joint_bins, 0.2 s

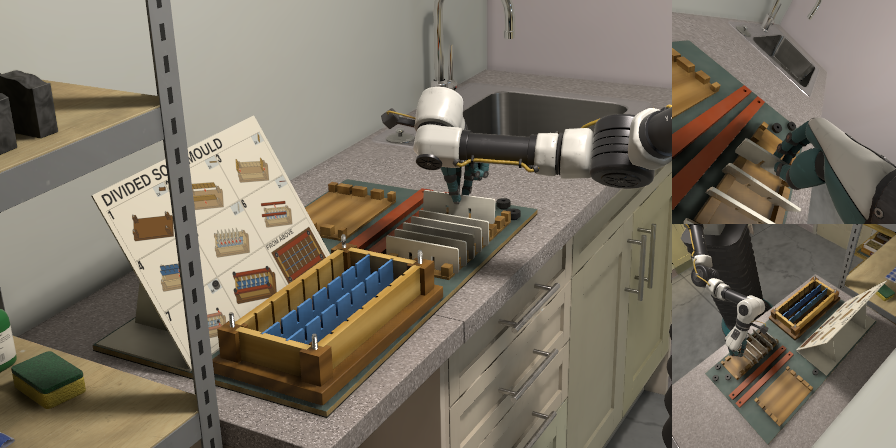R joints 18 54 64 11 -98 97, 311 -730 91, -2 -4 -100, -52 -85 4, 0, tips 15 39 124, 24 53 125, 6 54 125, -10 40 60, -21 40 54. Torso joints 451. Base. Camera 595 1069 815, -3 -92 -39, -100 6 -6

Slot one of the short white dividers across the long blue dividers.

130 131 136 129 136 106 0 128 128 128 128 128 128 128 128 128 128 128 128 128 128 128 128 128 128 128
